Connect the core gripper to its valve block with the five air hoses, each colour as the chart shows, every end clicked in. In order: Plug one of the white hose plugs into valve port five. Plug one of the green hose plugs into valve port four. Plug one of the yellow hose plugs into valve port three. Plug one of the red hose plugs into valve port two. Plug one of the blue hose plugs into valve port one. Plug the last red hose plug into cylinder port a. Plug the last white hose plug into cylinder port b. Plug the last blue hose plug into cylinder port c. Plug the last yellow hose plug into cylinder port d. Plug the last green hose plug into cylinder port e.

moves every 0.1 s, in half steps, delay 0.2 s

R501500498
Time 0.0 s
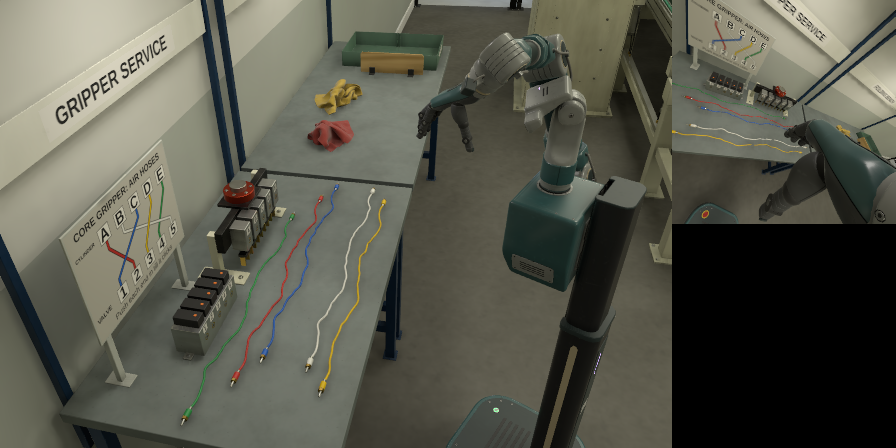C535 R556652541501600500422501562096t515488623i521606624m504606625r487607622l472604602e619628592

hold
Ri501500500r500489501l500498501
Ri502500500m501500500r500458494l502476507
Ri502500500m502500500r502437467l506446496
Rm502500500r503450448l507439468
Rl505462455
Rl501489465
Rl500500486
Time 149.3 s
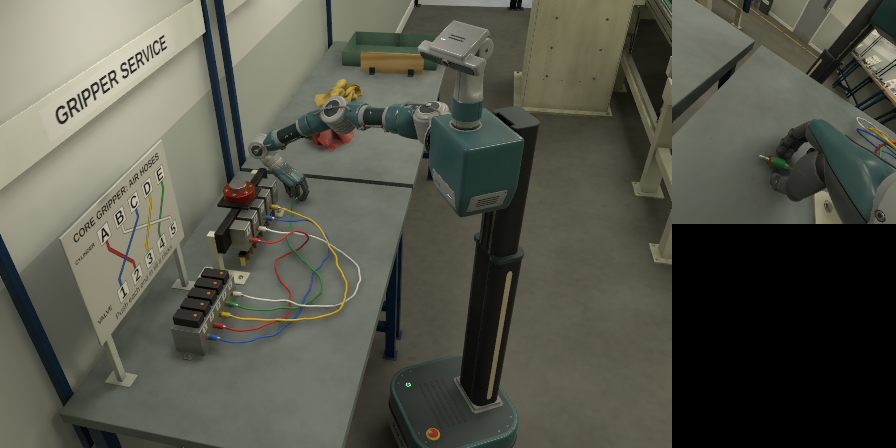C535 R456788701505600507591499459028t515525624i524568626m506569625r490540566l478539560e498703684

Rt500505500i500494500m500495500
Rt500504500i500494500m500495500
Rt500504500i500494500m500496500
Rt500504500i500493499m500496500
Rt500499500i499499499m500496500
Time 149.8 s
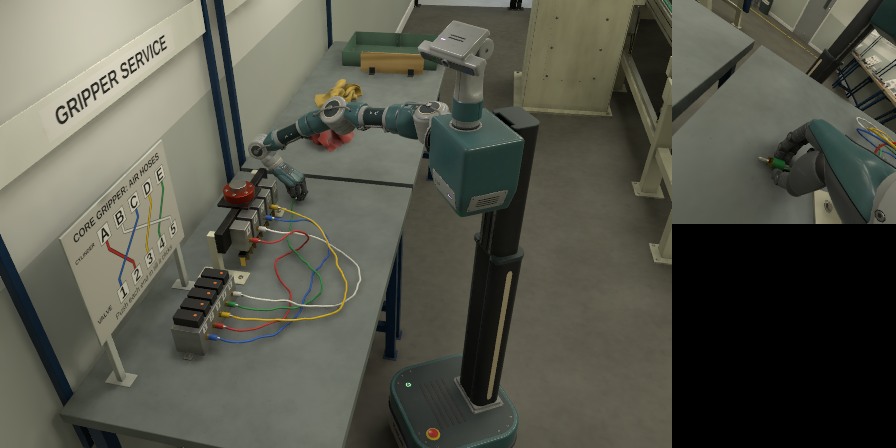C535 R456788701505600507591499459013t515532625i524559626m506561625r490540566l478539560e498703684

Rm500496500
Rt500506499i499495499m500499500
Rt501514496i499492498m500498498r500500498l501500498
Rt501520494i498490497m500496497r500500497
Rt502520493i498489496m500494497r500500497l501500497
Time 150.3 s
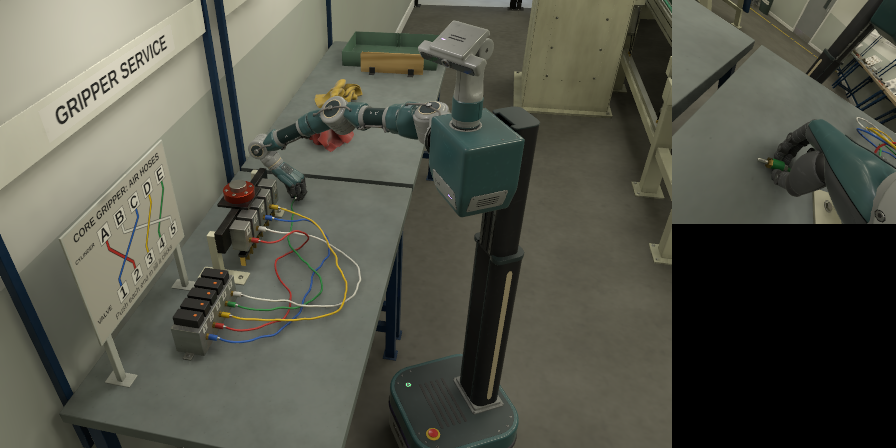C535 R456788701504600507591499459011t515532625i524557626m506558625r490540566l478539560e498703684

Rm499493497r500500497
Rr500500497l501500497
Ri497489496r500500497
hold
Rr500500497l500500498
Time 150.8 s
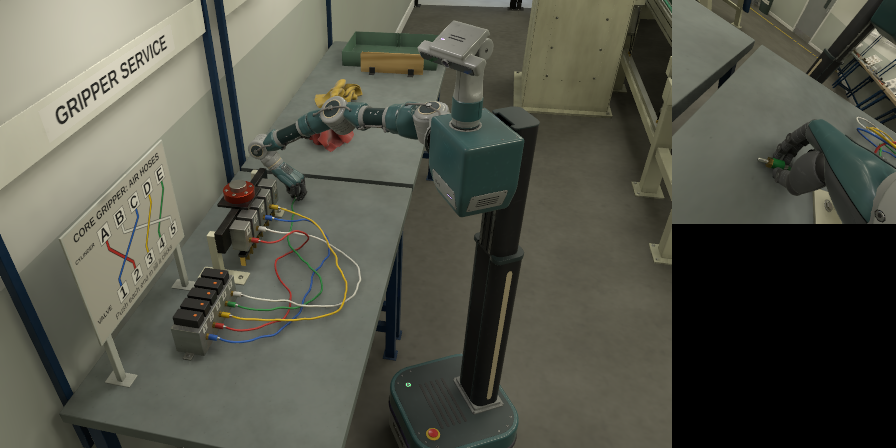C535 R456788701504600507591499459008t515534624i525556626m506558624r490540562l479539556e498703684

hold
hold
Rr499501499l500501499
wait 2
R505496499r500501499l500501499
R505480499
R507460497500496500500
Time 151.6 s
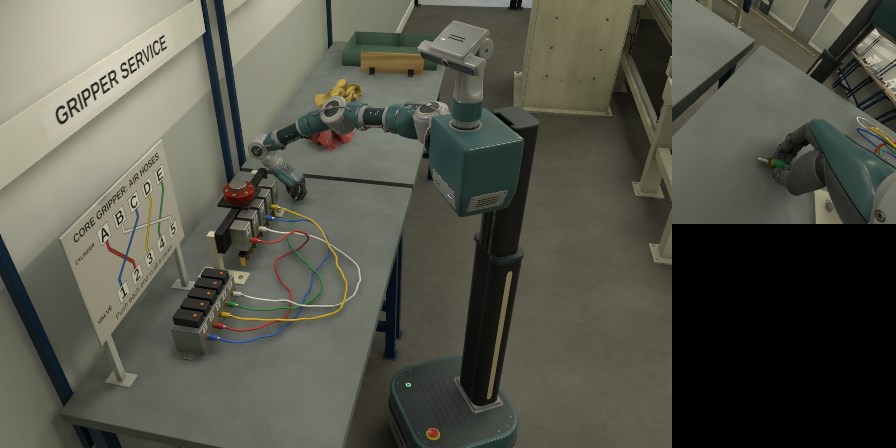C535 R456788701504600507591499459008t515534624i524556626m506558624r490540557l479540552e498703684

R515442495500480500500m500493497r500502499l500501499
R526434492500464500500
R549442488500458500500e549444555
R571458482500456500500e564458561
R587466480500452500500e575476561
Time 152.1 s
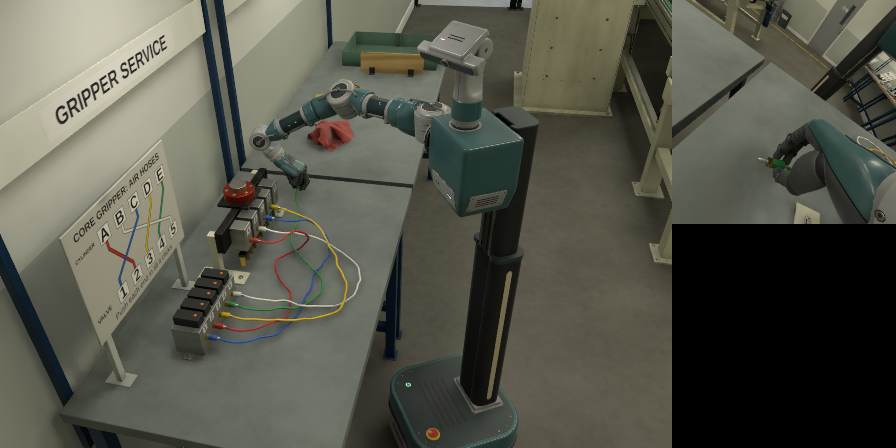C535 R459776700503600508597499477008t515534624i525557626m506558625r490543556l478542551e504694692

R592468475498450499500
R586470472498450499500
R577472469500450500500
R556476461501450498500
R533480452499450497500
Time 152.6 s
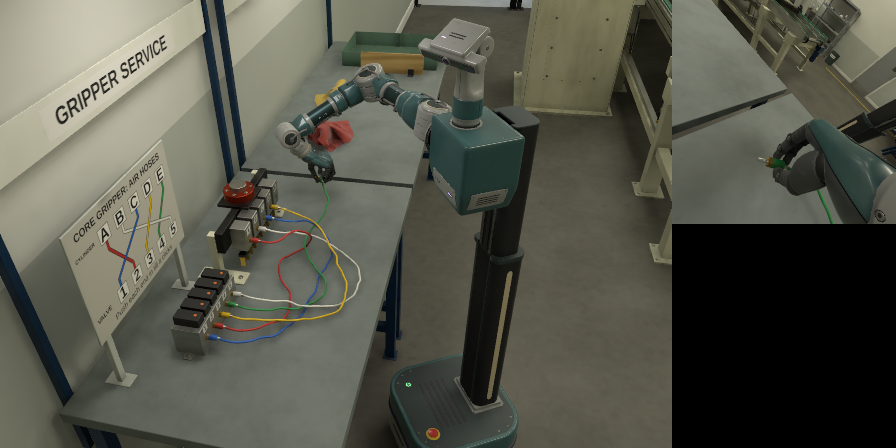C535 R479768695499600508598500517008t515534624i525557626m506558625r490543556l478542551e525687708

R504486442499450497500
R480492432500448500500
R461496425500448500500
R449498421500450500500
R443498420500450500500
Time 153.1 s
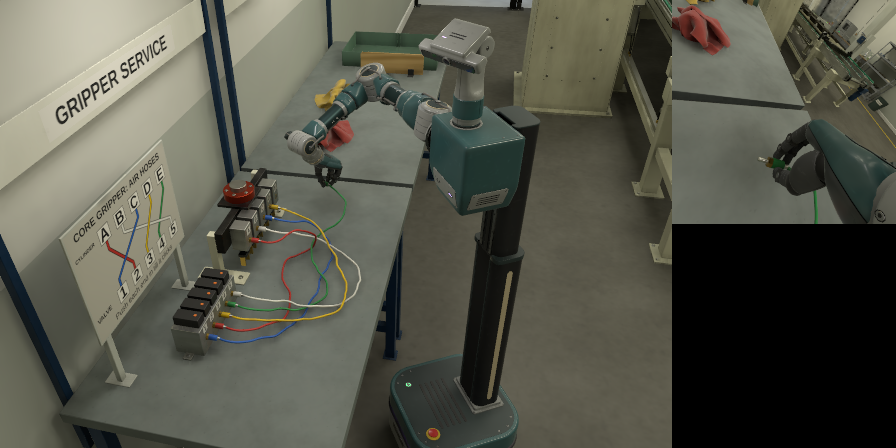C535 R483763679495600506576500565008t515534624i525557626m506558625r490543556l478542551e526687708

R442498421498450499500e428476441
R435498440498460499500
R425496465499472502500
R438498486499486502500
R458498500
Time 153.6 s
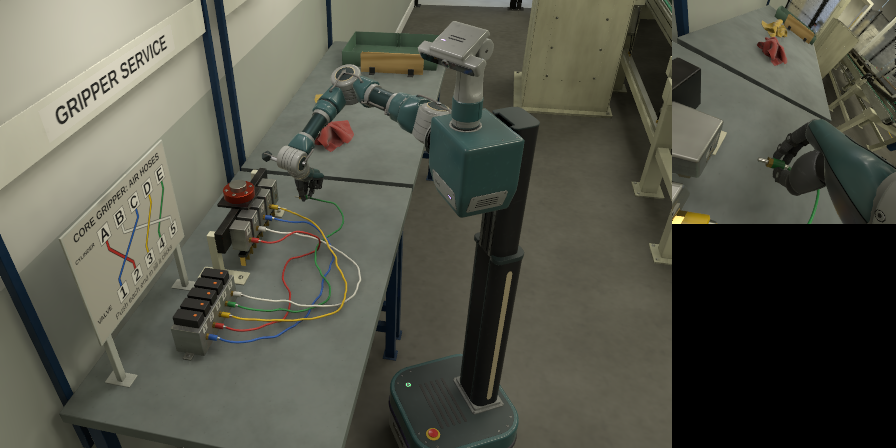C535 R466763661494600503542499591008t515534624i525557626m506559625r490543556l478542551e506682695

R479498504500498500500
hold
hold
hold
hold
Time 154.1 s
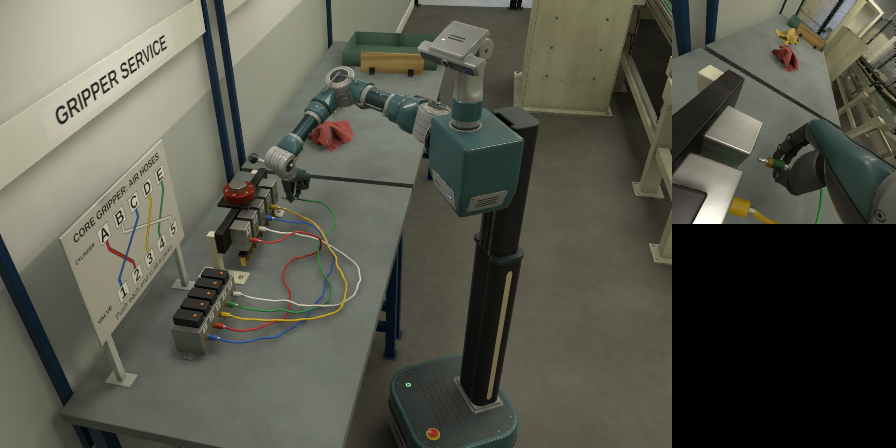C535 R457763661494600503538500593008t515534624i525557626m506559625r490543556l478542551e502682690

R493500500501512503500
R485500502501522503500
R480500502502516501500
R482498503
R486496503
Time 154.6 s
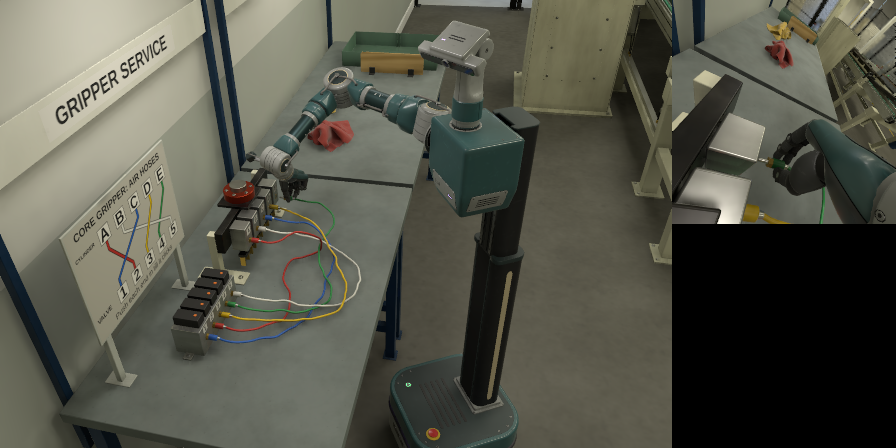C535 R455763661493600504547500588008t515534624i525557626m506559625r490543556l478542551e500682689

R490496501501500503500
R488498500
R488498500501500503500
R489498498
hold
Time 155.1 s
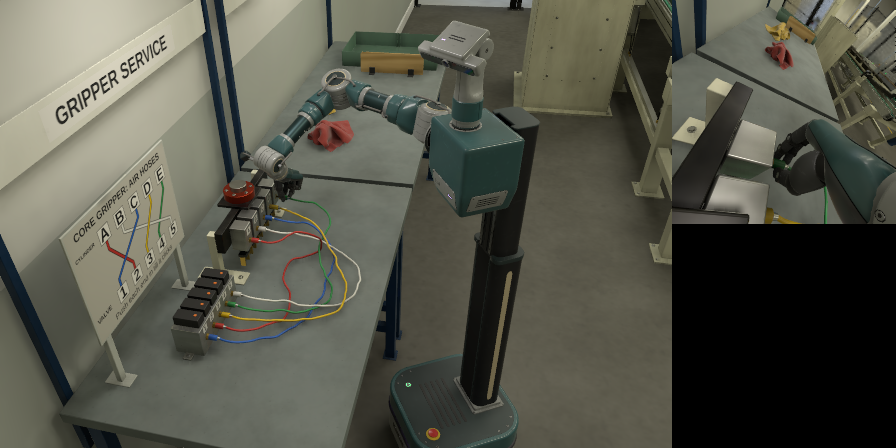C535 R451763662493600505548499588008t514534624i524557626m506559625r490543556l478542551e499683687

hold
R499498497499500502500
hold
R497496498501500503500t504525490i496484494m500489495
R490496497501502505500t504527488i496483493m500488494
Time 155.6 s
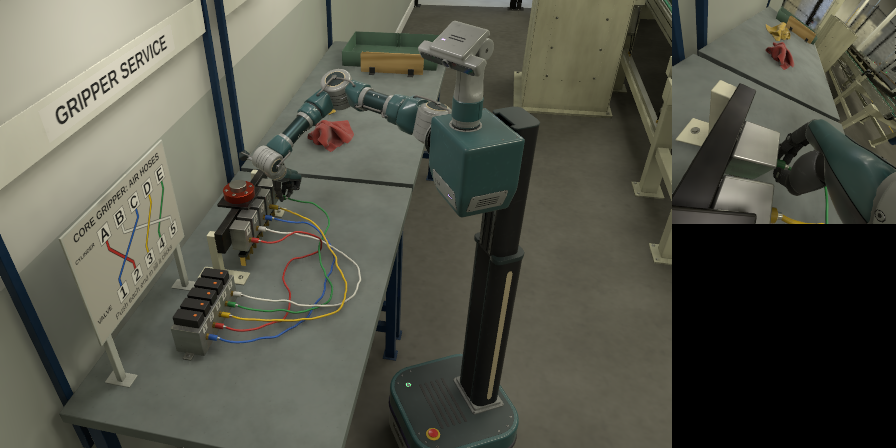C535 R450763662492600505548500588008t514535624i525557626m506559625r490543556l478542551e498683686

R484496495t504528488
R480496495500502507500m499487494
R477496496
R474496496500500507500i496482493
R474496496500500507500
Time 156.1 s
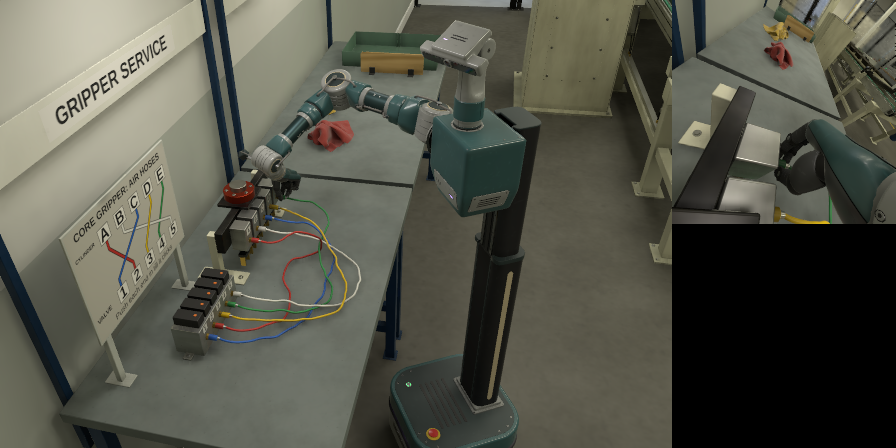C535 R449763662490599506550500587007t513537624i525558627m506560625r490543556l478542551e498683685

hold
R482496494
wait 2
R487496495499498502500
R491498495499496497500
R502498497498496496500
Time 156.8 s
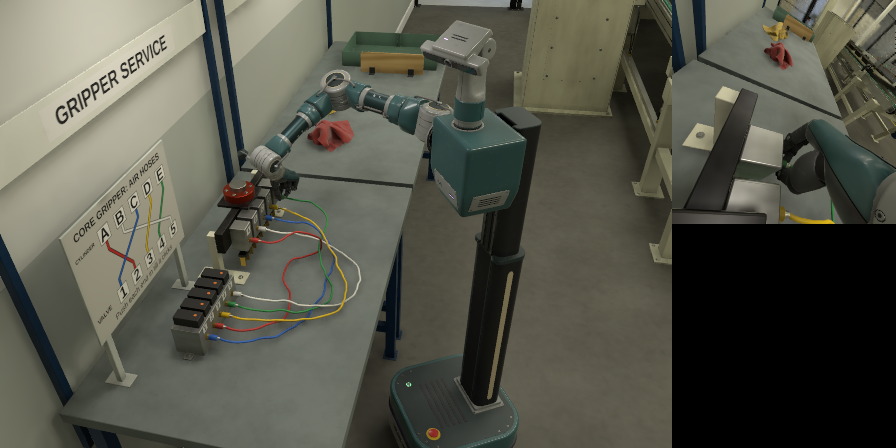C535 R447763662489599506551500586007t512538623i526558627m506562626r490543556l478542551e497683684

R512498496
R515500495
R515498495
R512498496
hold
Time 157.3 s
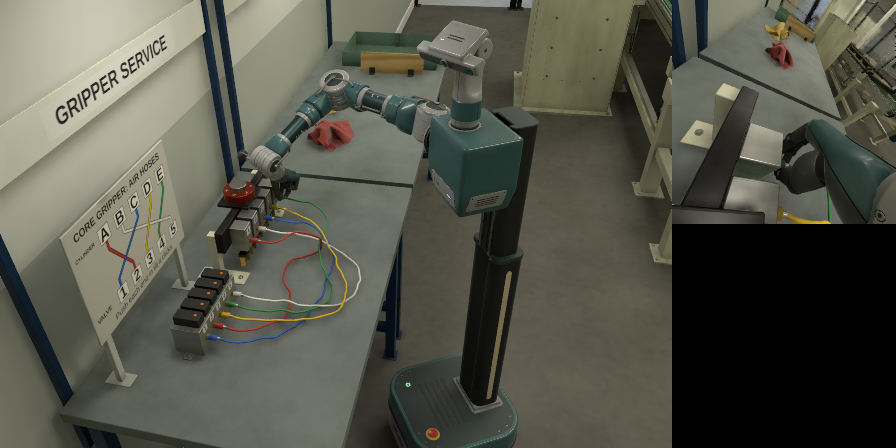C535 R448763662491599505549500587007t515537624i526558627m507560625r490543556l478542551e498683686

Ri494481492m498485493
R509498496t503522490i495484493m499488494r500500501l500500501
R504498498t501508497i496494497m499497498r500500503l501498504
R501498498t500494500i497507499m500506500r500498508l501497507
Rt500489501i499511500m500509500r500498505l500499504
Rt501488501i500511499m500509500r500499503l500500502
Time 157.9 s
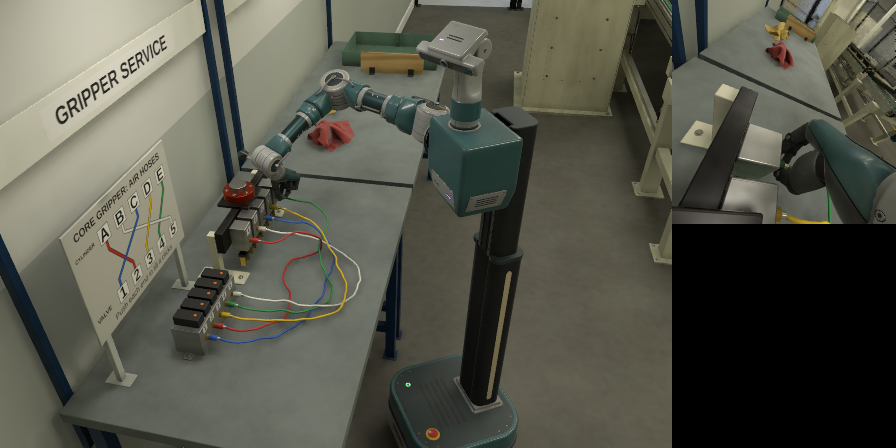C535 R448763662490599505549500587007t515536624i527557626m507560625r490543556l478542551e498683686

R503500499t500492500i499506499m500504500r500500502l501499502
Rt500498500l501499503
Ri499499500r500500502l500500502
Rt500499500i500501500m500501500r500500502l500500501
R508488498t500494500i500506500m500507500e502490501
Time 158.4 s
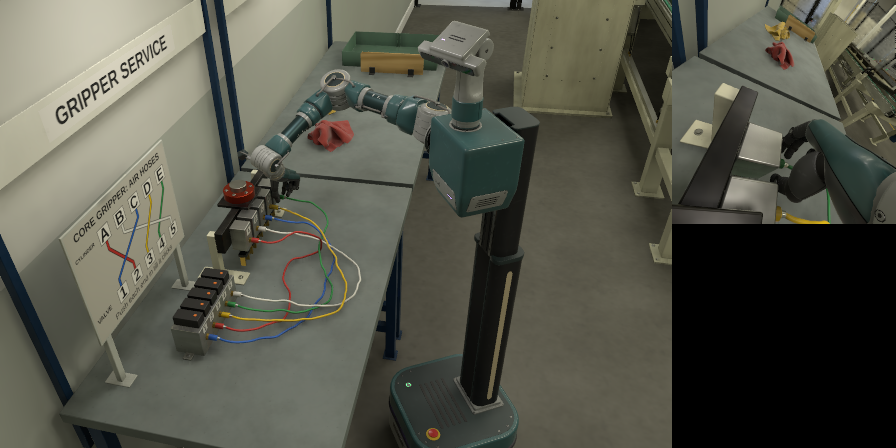C535 R448763662491599505549500587030t515524624i524569625m506569625r490541564l479539558e498683686

R519470495t500488500i500512500m500512500r500499501
R541454490500510500500t500486500i500514500m500514500
R566446483500524500500t500490500m500509500
R581444481500530500500
R588450478500532500500
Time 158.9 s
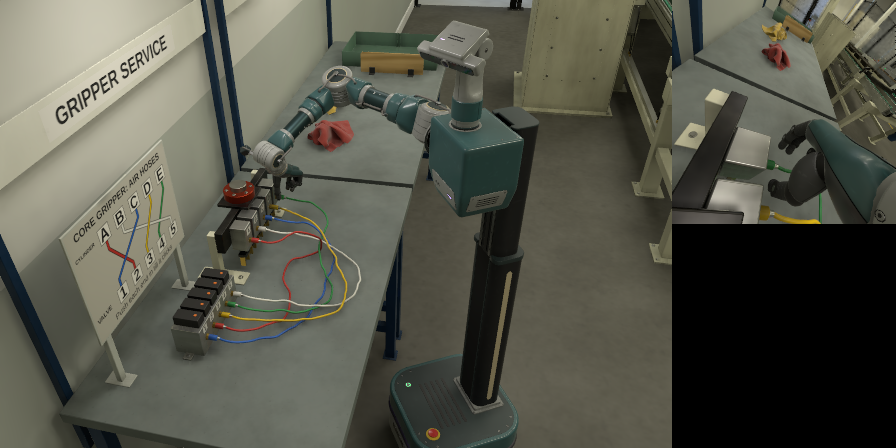C535 R452757661491599505551500586051t515514624i524580625m506580625r490540566l479539559e500680688

R575462480501528498500
R553476485499520497500
R530488492499512497500
R514494497
hold
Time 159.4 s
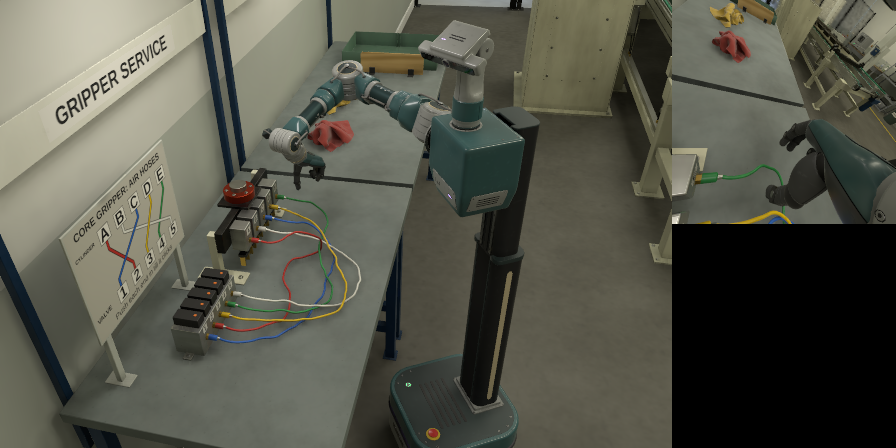C535 R471746657492599507571501571060t515509624i524584625m506584625r490540566l479539559e506679694

hold
hold
hold
hold
hold
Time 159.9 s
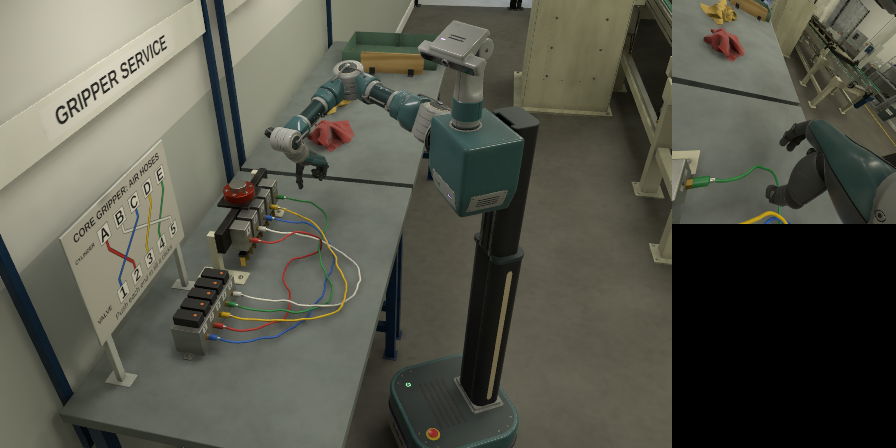C535 R473745656493599508572500569060t515509624i524584625m506584625r490540566l479539559e507679695

hold
hold
hold
hold
hold
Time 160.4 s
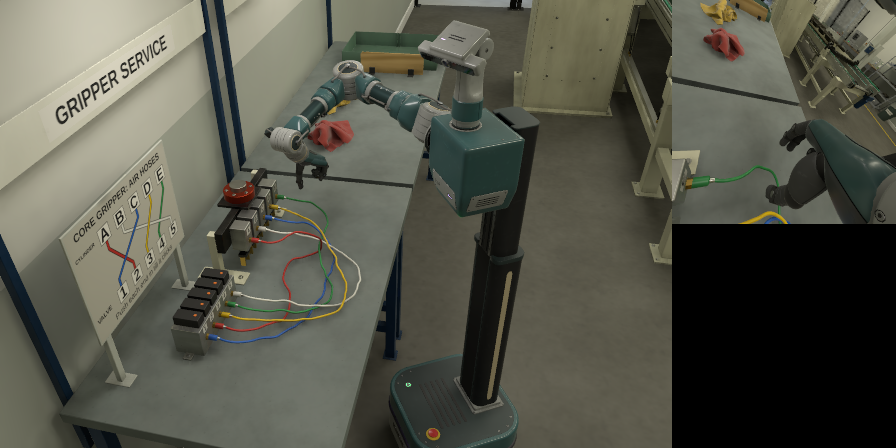C535 R473745656493599508572500569060t515509624i524584625m506584625r490540566l479539559e507679695

done
